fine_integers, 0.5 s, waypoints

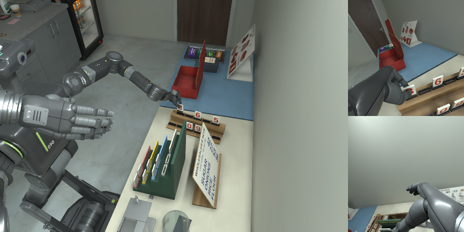R 409 -152 730, 20 77 -60, 97 -23 3, 96, tips 15 -12 123, 21 106 124, 4 106 125, -13 107 122, -28 104 102. L 443 551 142, 40 6 -91, -10 -99 -11, 0, tips 15 -38 124, 16 -53 126, 7 -44 67, -10 -40 59, -21 -40 54. Base. Camera 710 -496 1106, -20 69 -70, 96 27 -1
40859,-15171,73020,-18804,-15120,-9641,9600,1494,-1203,12306,2112,10564,12424,395,10632,12533,-1255,10667,12163,-2815,10435,10223,44337,55071,14177,-29862,1878,-6228,0,1517,-3760,12435,1632,-5312,12587,671,-4358,6697,-983,-4043,5936,-2138,-3972,5409,0,0,0

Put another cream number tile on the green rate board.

40865,-15248,73012,-18796,-15115,-9651,9600,1492,-1200,12307,2113,10562,12425,393,10631,12533,-1256,10666,12164,-2815,10434,10224,44043,45093,20626,-29855,5597,-6423,0,1605,-4494,12207,1742,-4493,12312,671,-4458,6497,-983,-4143,5736,-2138,-4072,5209,2,2,1
